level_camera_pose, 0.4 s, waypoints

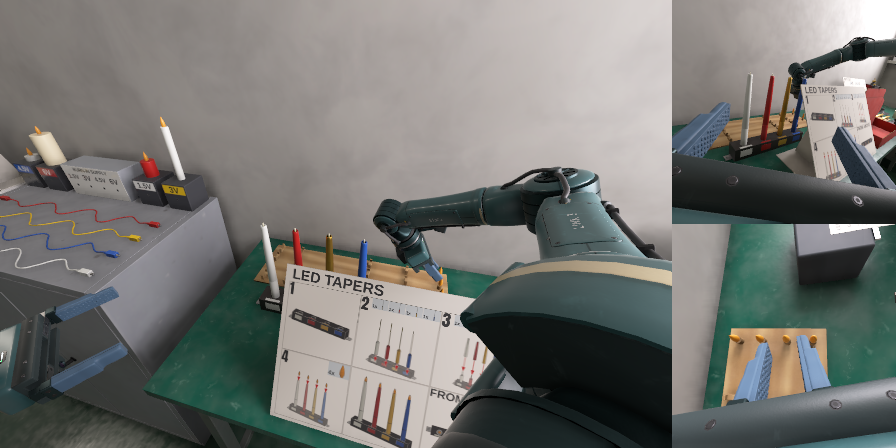R 252 497 515, 63 77 -3, -4 -1 -100, 28. L -336 354 259, 80 -7 59, 60 5 -80, 110. Base. Head -39 34. Camera 614, 0 56 83, 100 0 0
R563624379563577497496499400028 L416588315580493559560505420110 B500500500 E500500

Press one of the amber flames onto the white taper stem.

R561634373564571471458500409028
